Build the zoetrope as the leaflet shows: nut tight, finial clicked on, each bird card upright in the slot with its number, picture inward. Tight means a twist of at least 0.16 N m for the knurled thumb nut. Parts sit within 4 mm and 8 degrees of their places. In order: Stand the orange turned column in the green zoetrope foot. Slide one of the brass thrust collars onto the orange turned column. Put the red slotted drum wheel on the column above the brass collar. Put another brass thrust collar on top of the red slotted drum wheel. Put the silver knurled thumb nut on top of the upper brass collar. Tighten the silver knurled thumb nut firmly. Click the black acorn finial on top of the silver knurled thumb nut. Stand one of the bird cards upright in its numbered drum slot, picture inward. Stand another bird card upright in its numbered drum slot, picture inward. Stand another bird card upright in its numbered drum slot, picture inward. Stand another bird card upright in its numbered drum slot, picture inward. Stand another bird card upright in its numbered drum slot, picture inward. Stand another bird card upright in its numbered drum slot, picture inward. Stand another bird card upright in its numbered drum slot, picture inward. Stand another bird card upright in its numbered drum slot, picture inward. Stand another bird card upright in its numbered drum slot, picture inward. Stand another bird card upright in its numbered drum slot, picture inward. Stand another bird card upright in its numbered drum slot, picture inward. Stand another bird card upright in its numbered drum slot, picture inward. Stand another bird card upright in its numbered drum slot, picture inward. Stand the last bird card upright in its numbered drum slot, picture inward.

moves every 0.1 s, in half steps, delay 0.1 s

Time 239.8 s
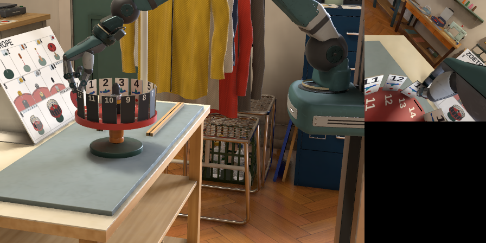C516 R432591633497599489400496495000t515540625i516553626m506544569e543506659

R500500500500500500500
R500500500
R500500500
R501502496499500498500
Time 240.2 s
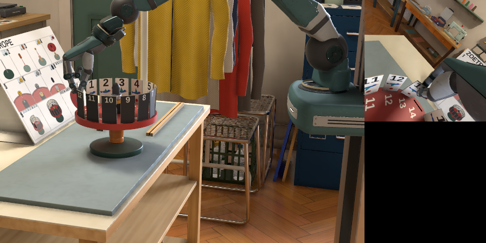C516 R432591633497599489400496495000t515540625i516553626m506544569e543506659

R498506490499500496500
R496508484500500494500
R499508479498500494500
R504504471497500497500
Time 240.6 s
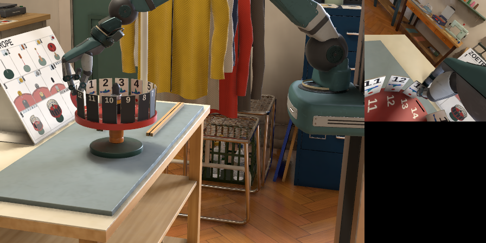C516 R432592630500599488400499495000t515540625i516553626m506544569e541508658

R508502463495500498500
R509502467
R506500476t501504499i501496499
R504498488498500501500t500501500i500499500
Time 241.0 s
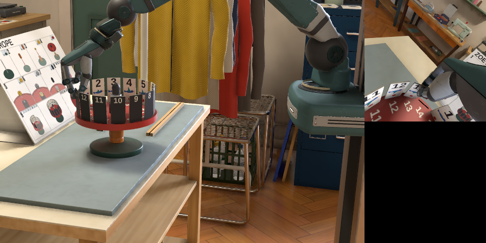C516 R433593624501599486400500495000t514540625i516553626m506544569e541508656

Rt501499500i500501500
Rt500497500i499503500
Rt501495500i500505500
Rt501492499i499508499m500500502
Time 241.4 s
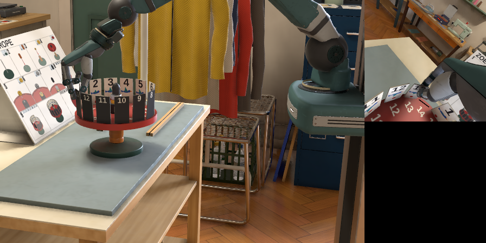C516 R434593623501599485400500495000t514538625i516556626m506544569e542508655

Rt501495499i499505499m500499503
Rm500499503
Rm500500502
R500496500m500500502
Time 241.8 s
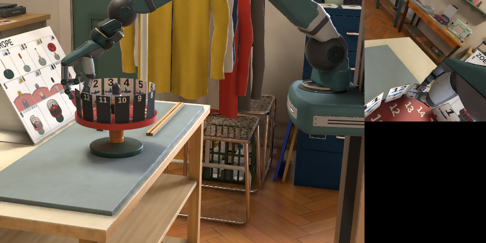C516 R434593623501599485400500495005t515533624i515561625m506543572e542508655

R500484500
R501466504m500500502
R504450522500502500500
R508444546500506500500
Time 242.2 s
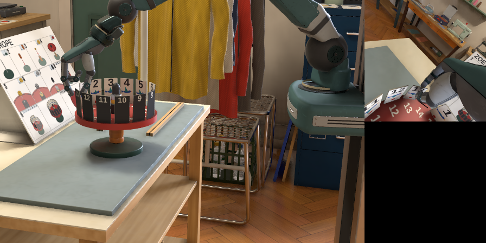C516 R434588623501599485400500495005t515533624i515561625m507543574e544506656

R513460576500510500500
R517484600502514499500
R518498610502516499500
R520502614502516499500
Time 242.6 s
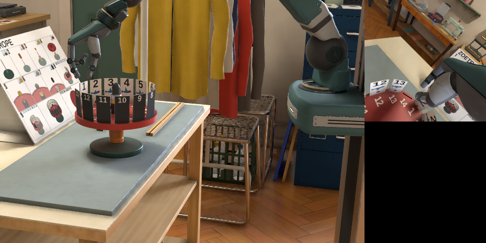C516 R437582637499599486400500502005t515533624i515561625m507543574e548502661

R520508614502518499500
R517518613502518499500
R515536607502516499500
R515552601502514499500
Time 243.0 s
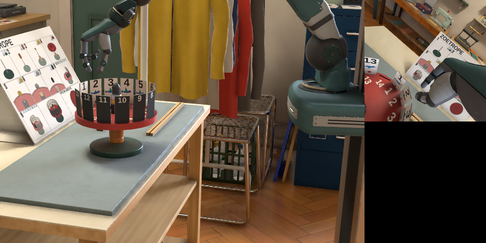C516 R441583659498599487401500515005t515533624i515561625m507543574e552498668

R515566595502514499500
R515572590502514499500
R514574586502514499500
R514568580502512499500
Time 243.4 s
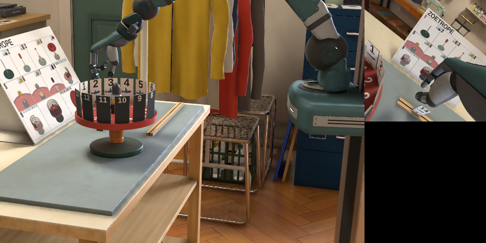C516 R444596678497599488403500525005t515533624i515561625m507543574e550500674

R510550564502510499500
R508530546502506499500
R505514526500504500500
hold
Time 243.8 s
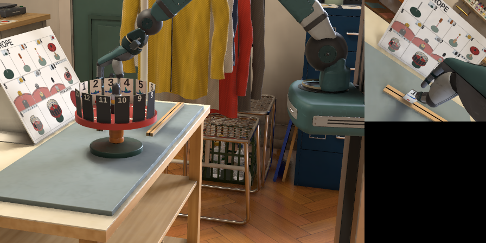C516 R446607691497599489405500532005t515533624i515561625m507543574e547503679

hold
hold
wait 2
R500514500
R500528500
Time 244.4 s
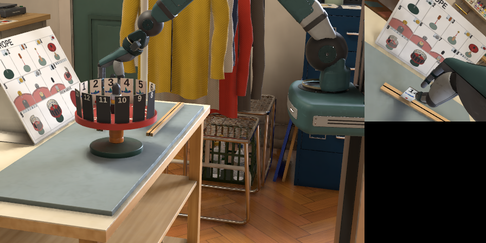C516 R446607692496599489405500533005t515533624i515561625m507543574e546503679

R498536501
R500534500t500503500i500496500
R500522500
hold
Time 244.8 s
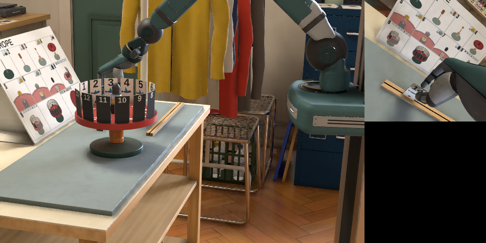C516 R446614692497599489405500533004t515533624i515561625m507543574e544506680

R500502500t500503500i501496500
Ri501496500
Rt500503500i501496500
Rt500503500i500496500
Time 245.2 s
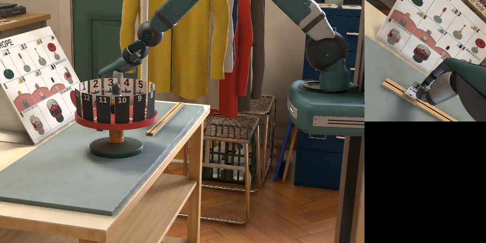C516 R446615692497599489405500533000t515537624i517555625m507543574e543506680

Rt500503501i500496500
Rt500501501i500497500
R500498500t500502499i501496498m500500499
R500484500t500503498m500500497
